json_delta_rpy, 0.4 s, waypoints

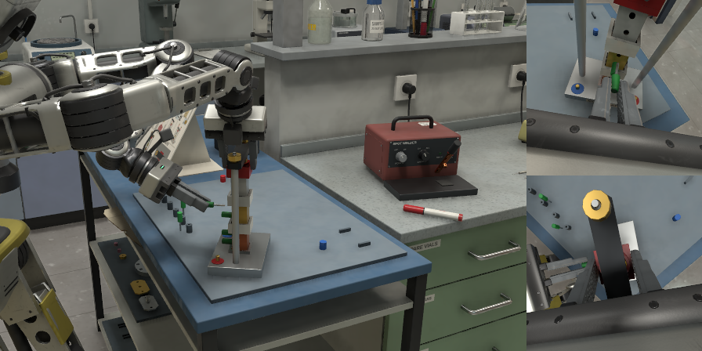R 502 63 222, 2 38 -92, 100 -5 0, 44. L 426 67 129, 87 -5 -50, -4 -100 2, 10. Base. Camera 627 -1059 607, -6 94 -34, 100 7 0

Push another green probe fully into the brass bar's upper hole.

{"right": {"position": {"x": 0.7, "y": 0.1, "z": -6.0}, "rotation": {"roll": -0.6, "pitch": -0.2, "yaw": 0.6}, "grip": 0.32}, "left": {"position": {"x": 20.0, "y": 1.4, "z": 0.0}, "rotation": {"roll": 0.0, "pitch": 0.1, "yaw": 0.0}, "grip": 0.06}, "base": {"forward": 0.0, "left": -0.1, "turn_left": 0.0}}
